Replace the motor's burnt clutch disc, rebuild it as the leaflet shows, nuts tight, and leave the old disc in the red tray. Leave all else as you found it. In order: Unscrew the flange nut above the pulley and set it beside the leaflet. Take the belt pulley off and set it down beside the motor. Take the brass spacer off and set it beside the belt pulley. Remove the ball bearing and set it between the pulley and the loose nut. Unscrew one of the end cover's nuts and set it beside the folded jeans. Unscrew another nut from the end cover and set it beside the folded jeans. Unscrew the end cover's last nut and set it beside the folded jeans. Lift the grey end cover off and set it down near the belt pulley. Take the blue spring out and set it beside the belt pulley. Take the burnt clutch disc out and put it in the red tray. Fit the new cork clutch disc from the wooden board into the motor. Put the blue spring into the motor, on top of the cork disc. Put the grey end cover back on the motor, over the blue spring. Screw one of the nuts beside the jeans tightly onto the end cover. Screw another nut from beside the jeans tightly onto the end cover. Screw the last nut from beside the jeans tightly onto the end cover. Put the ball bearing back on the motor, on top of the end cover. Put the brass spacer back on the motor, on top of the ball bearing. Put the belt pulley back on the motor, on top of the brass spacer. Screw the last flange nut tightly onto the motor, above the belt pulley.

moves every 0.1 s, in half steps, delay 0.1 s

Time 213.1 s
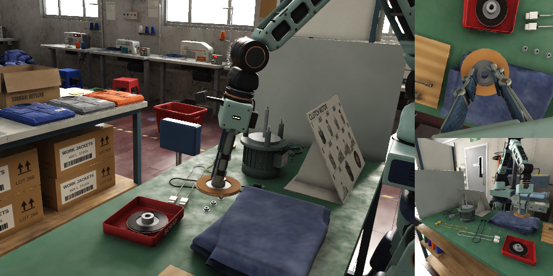C518 R512585451482598499500501600030e590461463

R539466599501518498500
R539466599501518498500
R537468598501520498500
R537468598501520498500
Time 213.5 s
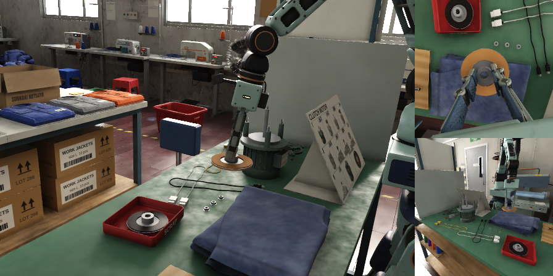C518 R520578472483598502514501599030e600453472

R538466601501520498500
R541466600502520501500
R539466599502520501500
R537466598501520498500
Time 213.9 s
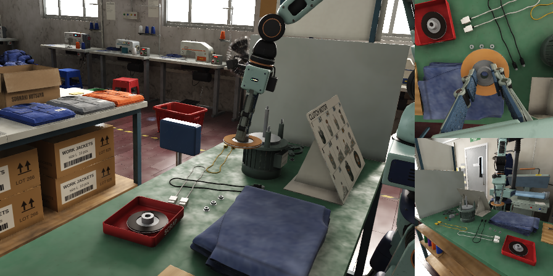C518 R529571494483598505529501596030e609448478

R536468600501520498500
R538468601500518500500
R541466600500518500500
R539466599501520498500
